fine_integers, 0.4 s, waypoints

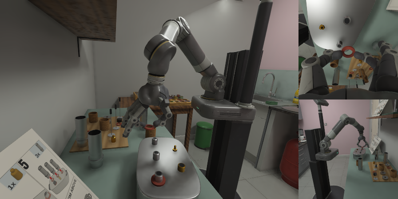R 451 395 188, 9 -12 -99, 94 34 5, 31, tips 0 -28 158, 30 95 176, 0 26 160, -30 94 176. Base. Camera 446 896 419, 2 -97 -24, -100 -3 4
45141,39453,18770,17245,24524,-646,3059,0,-2800,15769,3034,9545,17617,0,2589,16009,-3034,9431,17582,0,0,0

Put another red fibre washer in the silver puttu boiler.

42086,46149,17108,20312,22197,-810,1592,0,-2310,15563,3034,9534,17625,0,1843,15701,-3034,9440,17574,0,0,0
